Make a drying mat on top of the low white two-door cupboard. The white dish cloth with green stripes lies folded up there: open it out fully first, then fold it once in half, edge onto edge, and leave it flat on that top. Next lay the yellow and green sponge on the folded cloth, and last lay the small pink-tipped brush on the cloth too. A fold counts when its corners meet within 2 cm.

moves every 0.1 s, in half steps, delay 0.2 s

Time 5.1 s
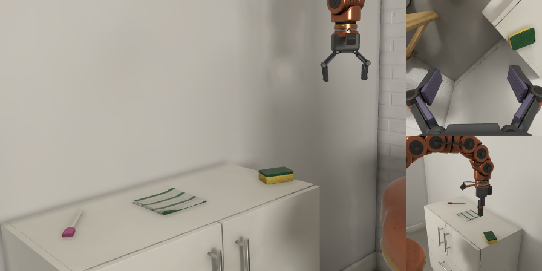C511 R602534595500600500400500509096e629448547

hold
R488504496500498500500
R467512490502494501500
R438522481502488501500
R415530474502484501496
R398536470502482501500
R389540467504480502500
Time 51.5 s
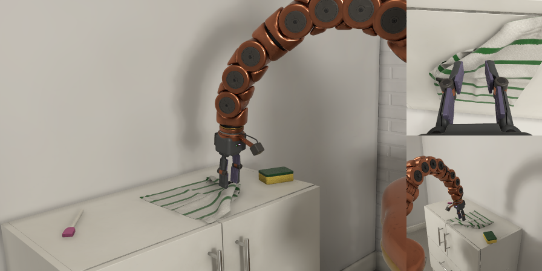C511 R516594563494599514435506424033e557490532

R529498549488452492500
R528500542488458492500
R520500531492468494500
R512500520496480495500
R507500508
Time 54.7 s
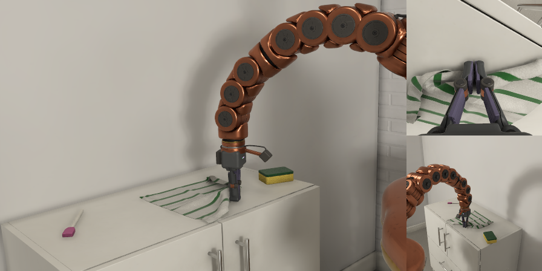C511 R518607567499600500463500407002e555502545

hold
hold
R505502498
R508490497
R511482497
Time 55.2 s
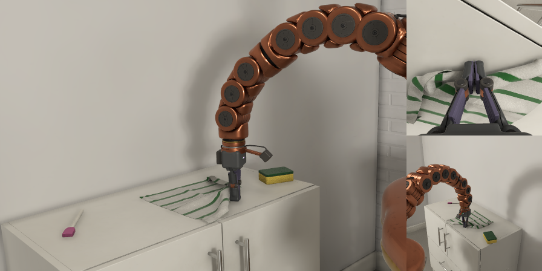C511 R519607567499600500463500407002e555502545

R509478496
R505482498
hold
hold
R500500500
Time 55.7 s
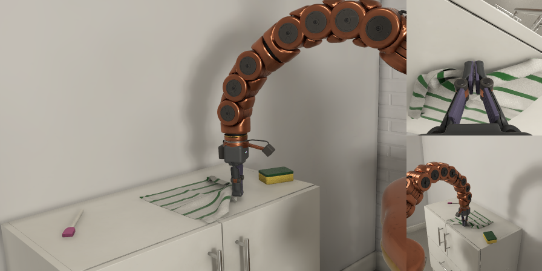C511 R520603566500600500463500407002e557498544

hold
R510498503500492500500
R526498507500476500500
R542496510500462500500
R551496511501452498500e535482518
R553498512501450498500
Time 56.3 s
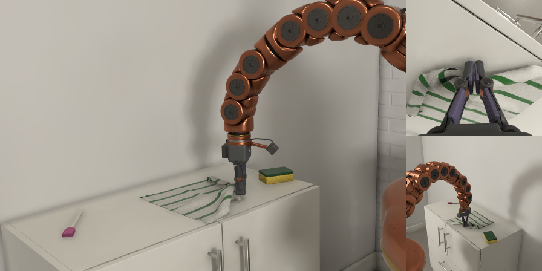C511 R525603567499600500478500402002e560496545

R550502512501450498500
R551506515501450498500
R549508514500450500500
R545512517500450500500
R545516517500450500500
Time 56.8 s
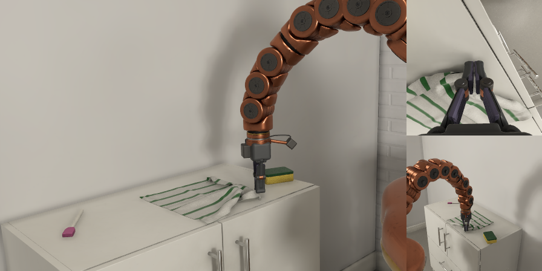C511 R540604571500600500528500404002e570493551

R542520515500452500500
R537518515500458500500
R528512512501470498500
R513506505501486498500
hold
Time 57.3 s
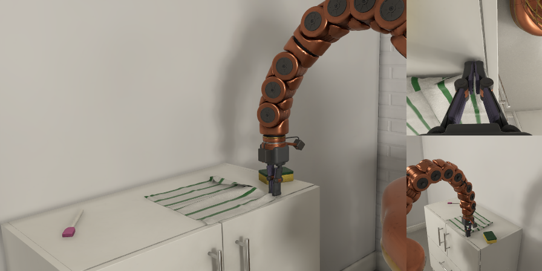C511 R548607575499600500559500419002e578494557

hold
hold
R504506497500500500512
R505506496500500500526
R505506494
R505506494
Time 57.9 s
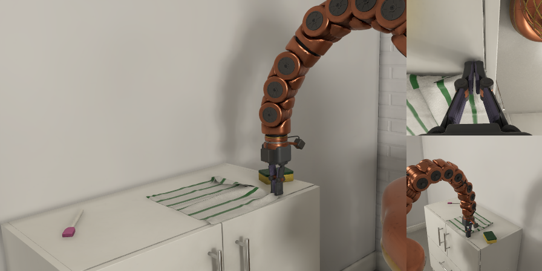C511 R549607575499600500561500421004e578494557

hold
R502502496501502498509
R497480501
R489456508500502500500
R469452529501504503500
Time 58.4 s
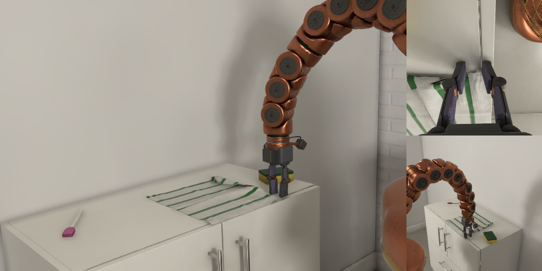C511 R550607574500600500561500421031e579493556

R446464551503508504500
R427478570505512507500
R422486577505512507500
R416490580507510508500
R417490581507512508500
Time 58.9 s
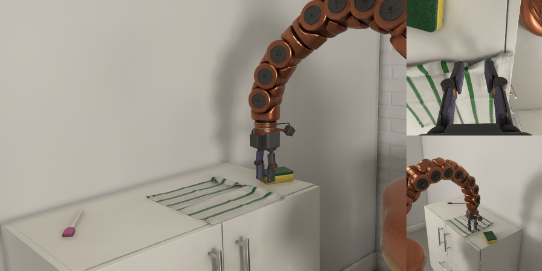C511 R538598586497600502556504417032e573494559

R420490580507512508500
R422492577507510508500e454550528
R431492563507508508500e464544531
R440496555505508507500e476548533
R447498545503508506500e481554528
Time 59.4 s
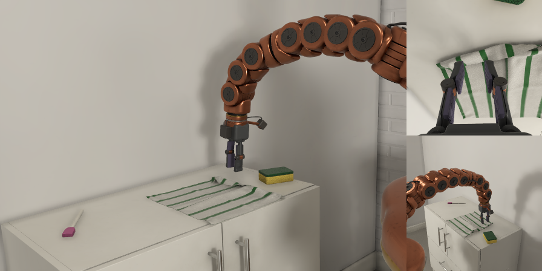C511 R518595607492599508547511413032e561506566

R458496541503506506500
R466498532503504506500
R478500520
R490500511
R496498503
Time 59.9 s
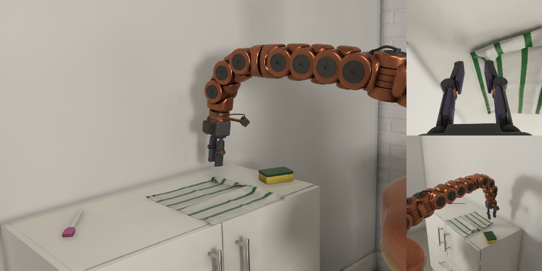C511 R505593617488599511542515411032e556520571

R501502498500502500500
hold
R503500499500500500500
hold
R500500500500500500497
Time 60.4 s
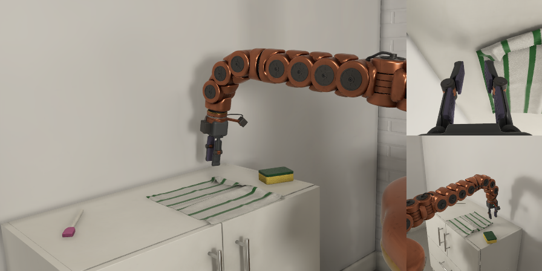C511 R505593618487599512541516410032e556521571

R500502496505494494497
R501506489510484485500
R501508485517476475500
R502512483521470468500
R500512478523466465500
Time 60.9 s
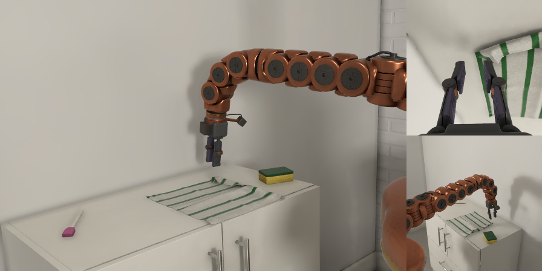C511 R505594617493599516549517415029e553522568

R500512478523466465500
R500508478525466465500
R501508480525466465497
R501510480525468465500
R502512483523468465500
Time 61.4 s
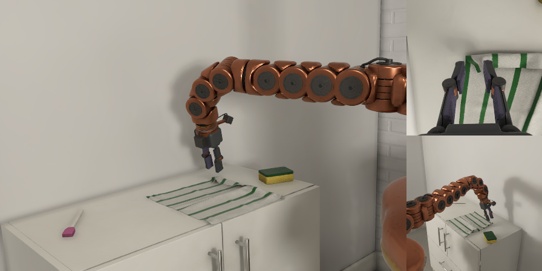C511 R505597611516591537577512438029e543528554

R499514484519474472500
R499518488511484483500
R500524491506492492500
R502530496
R500524500500500500500
